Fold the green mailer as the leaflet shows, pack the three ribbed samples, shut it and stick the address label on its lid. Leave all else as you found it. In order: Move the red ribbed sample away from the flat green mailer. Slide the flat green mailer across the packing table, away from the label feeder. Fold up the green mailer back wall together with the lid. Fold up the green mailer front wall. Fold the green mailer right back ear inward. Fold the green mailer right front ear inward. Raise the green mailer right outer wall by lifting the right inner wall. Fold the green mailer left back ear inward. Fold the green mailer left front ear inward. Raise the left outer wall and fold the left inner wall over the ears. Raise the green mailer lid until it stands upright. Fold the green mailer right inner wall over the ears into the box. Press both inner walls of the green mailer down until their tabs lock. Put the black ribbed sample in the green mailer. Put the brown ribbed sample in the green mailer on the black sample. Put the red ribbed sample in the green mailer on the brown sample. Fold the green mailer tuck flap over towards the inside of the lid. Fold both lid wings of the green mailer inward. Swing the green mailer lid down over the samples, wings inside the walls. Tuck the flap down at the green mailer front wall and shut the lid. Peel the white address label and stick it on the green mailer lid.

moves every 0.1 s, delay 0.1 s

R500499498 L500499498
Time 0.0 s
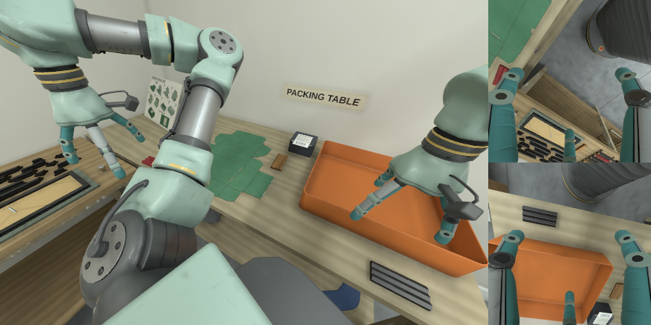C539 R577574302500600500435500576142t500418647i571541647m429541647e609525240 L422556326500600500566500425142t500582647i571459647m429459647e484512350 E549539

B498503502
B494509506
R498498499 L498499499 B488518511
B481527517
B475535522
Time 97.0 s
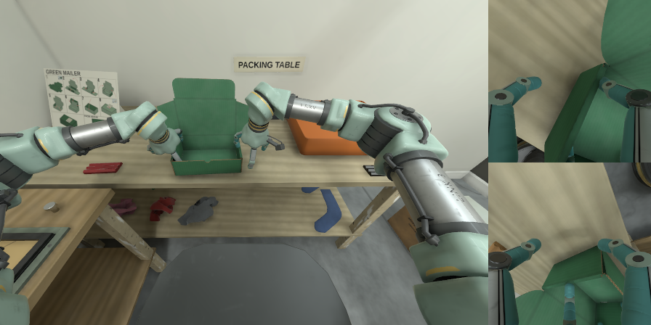C542 R505596371490594531411505455098t500444647i549528646m450529646e574545323 L430597374487583555538454580094t500554647i548472646m455468647e382550300 E500542

L492498502t500499500m504502500
L494499503502497500500t500499500
L497500504502499501500t500500499m503503500
L500500504501500501500m502503500
L504499504501500501500m501503500
L507497504501500501500
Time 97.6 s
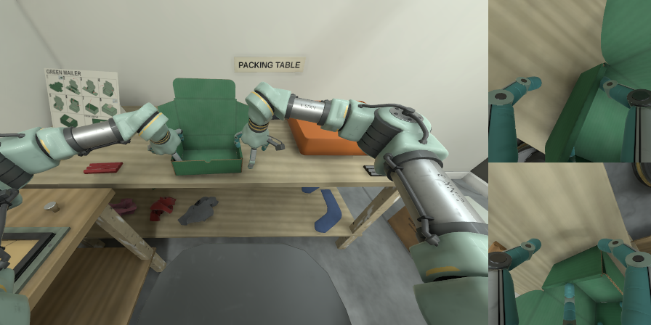C542 R506596371490594531411505455097t500444647i549528646m450528646e575545323 L431598375486582555540454579093t500555646i548472646m455471647e383550301 E500542

Rm535490498 L509496504501501501500t500501501m500502500
Rm534491499 L508496502500501501500m498500500
Lm497499500
Rm533494499 Lm496499500
Lm496498500
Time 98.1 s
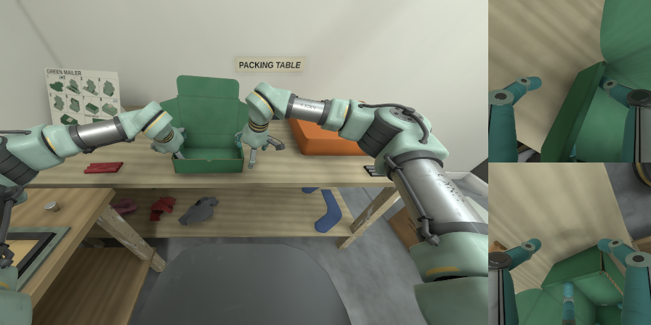C542 R506596371490594532411506455095t500444647i549528646m452525646e575545323 L433596376485581556541453578093t500556647i548472646m454473647e385549302 E500542

Rm533495499 Lm496498500
hold
Rm533496499 Lm497498500
Rm533496500 L501501502
Rm533497500 L502502503
hold
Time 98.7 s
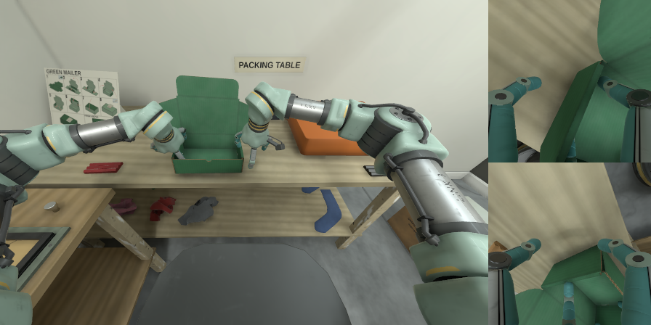C542 R506596371490594532411506455096t500443647i549528646m451526646e575545323 L433597376485582556541454578096t500556647i548472646m451472647e386549302 E500542

hold
Rm533496499 Lm501500500
Lm501501500
hold
Lm501501500
R504525497m533496499 L500496500500499500500
R504521497 L499490500500497499500
R503516497 L497489499500494496500
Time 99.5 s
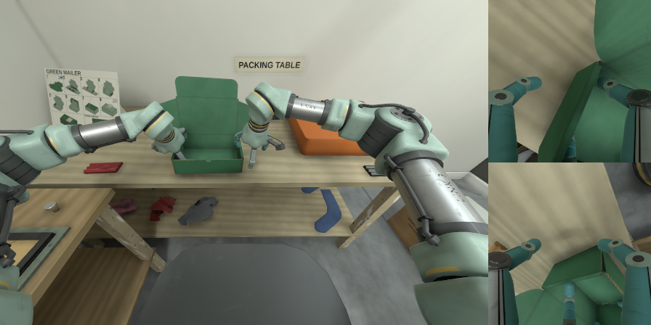C542 R506596371490594531411506455096t500444647i549528646m452528647e575545323 L434596376485582556541453579096t500556647i548472646m451472647e386549302 E500542

R502513497m532497499 L493493497501489492500
R501495499m517491498 L491497495501488491500
Rm510489498
R504496496m508487498 L493497496501493496500
Rm506485498
